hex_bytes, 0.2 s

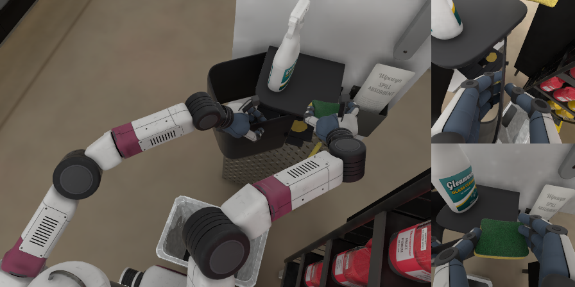R 309 732 458, 14 52 84, 99 -15 -8, 65, tips 0 -48 145, 23 35 147, 0 35 147, -23 41 147. L 132 835 463, 68 71 21, 29 0 -96, 1, tips 0 12 144, 23 -6 146, 0 -6 146, -23 -6 146. Camera 2177, 1 90 44, 100 -1 0

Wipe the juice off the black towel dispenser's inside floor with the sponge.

6C27CE70782679C7FE81D800800800800800800800800800800800800800801800800800800FFF8008008008008117EF8008107EF8008107EF
